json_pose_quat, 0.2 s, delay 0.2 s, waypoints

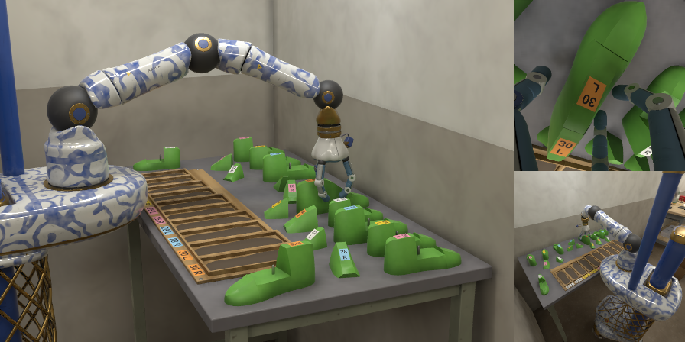R 655 -170 898, 3 -4 -100, -11 -99 4, 66, tips 0 -71 146, 21 15 147, -22 14 147. Base. Camera -328 -1631 1456, 45 85 -27, 88 -47 -2
{"arm": {"position": [0.655, -0.170, 0.898], "rotation": [0.019, 0.998, -0.056, 0.014], "gripper": 0.066, "thumb": [0.000, -0.071, 0.146], "index": [0.021, 0.015, 0.147], "middle": [-0.022, 0.014, 0.147]}, "base": [0.000, 0.000, 0.000]}

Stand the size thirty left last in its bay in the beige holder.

{"arm": {"rotation": [0.021, 0.998, -0.060, 0.009], "gripper": 0.065, "thumb": [0.000, -0.069, 0.147], "index": [0.023, 0.014, 0.146], "middle": [-0.023, 0.014, 0.147]}}
